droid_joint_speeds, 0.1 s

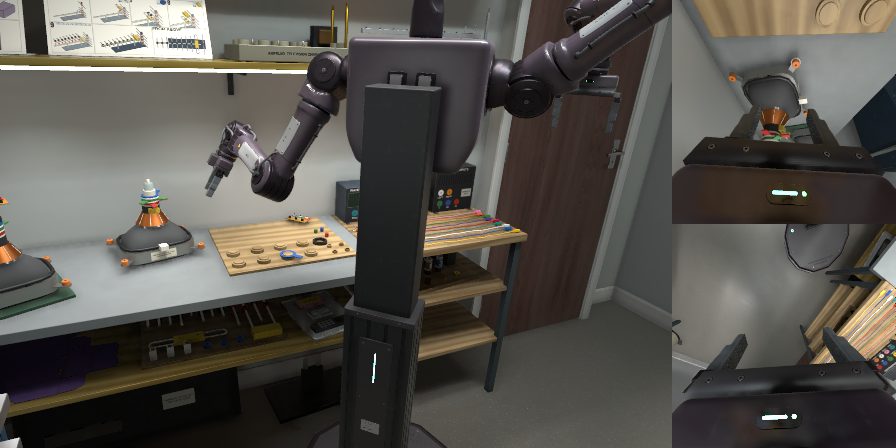R joints 27 134 -4 135 -77 46 139, 286 -361 506, 0 0 -100, 19 98 0, 110. L joints -19 22 56 98 -4 -98 81, 171 691 220, -31 38 -87, -78 -63 0, 66. Torso joints 900. Base. Camera -1006 -219 661, 87 34 -36, 38 -93 3

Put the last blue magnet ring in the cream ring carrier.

[0.01, 0.00, 0.00, 0.00, 0.00, 0.00, 0.00, 0.00, -0.44, -0.39, -0.47, 0.52, 0.07, 0.22, 0.23, 0.40, 0.000, 0.000, 0.000, 0.00]
